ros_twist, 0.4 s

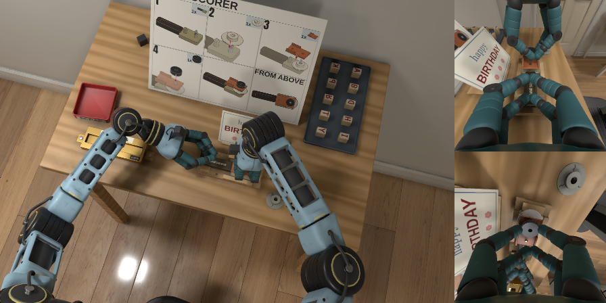R 547 0 863, -5 13 -99, -94 -34 0, 22, tips 19 -19 130, 19 19 131, -19 6 127, -19 -6 127. L 541 93 855, 9 -88 -47, -99 -10 -1, 0, tips 19 5 131, 19 -8 130, -19 -7 131, -19 6 130. Base. Camera 177 -91 1964, 33 12 -94, 35 -94 0

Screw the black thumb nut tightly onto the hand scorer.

right_twist: {linear: {x: 0.034, y: -0.013, z: -0.001}, angular: {x: 0.01, y: 0.01, z: -2.21}}
right_gripper: {position: 0.007}
right_thumb: {thumb_x: 0.000, thumb_y: 0.000, thumb_z: 0.000}
right_index: {index_x: 0.000, index_y: 0.000, index_z: 0.000}
right_middle: {middle_x: 0.000, middle_y: 0.000, middle_z: 0.000}
right_ring: {ring_x: 0.000, ring_y: 0.000, ring_z: 0.000}
left_twist: {linear: {x: 0.000, y: 0.000, z: 0.000}, angular: {x: 0.00, y: 0.00, z: 0.00}}
left_gripper: {position: 0.001}
left_thumb: {thumb_x: 0.000, thumb_y: 0.000, thumb_z: 0.000}
left_index: {index_x: 0.000, index_y: 0.000, index_z: 0.000}
left_middle: {middle_x: 0.000, middle_y: 0.000, middle_z: 0.000}
left_ring: {ring_x: 0.000, ring_y: 0.000, ring_z: 0.000}
cmd_vel: {linear: {x: 0.000, y: 0.000}, angular: {z: 0.000}}
